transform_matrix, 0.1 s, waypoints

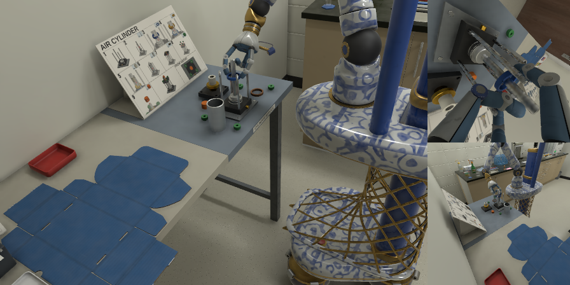R 434 115 950, -3 72 -69, -2 69 73, 48, tips 0 29 102, 30 16 148, -30 16 148. Base. Camera -215 1106 1580, 49 -62 -61, -82 -56 -10
matrix: -0.999 -0.016 -0.033 0.434 -0.035 0.688 0.724 0.115 0.011 0.725 -0.689 0.950; gripper: 0.048; thumb: 0.000 0.029 0.102; index: 0.030 0.016 0.148; middle: -0.030 0.016 0.148
base: 0.000 0.000 0.000

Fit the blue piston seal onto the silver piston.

matrix: -0.999 -0.017 -0.027 0.434 -0.032 0.683 0.730 0.115 0.006 0.731 -0.683 0.929; gripper: 0.044; index: 0.027 0.016 0.148; middle: -0.027 0.016 0.148
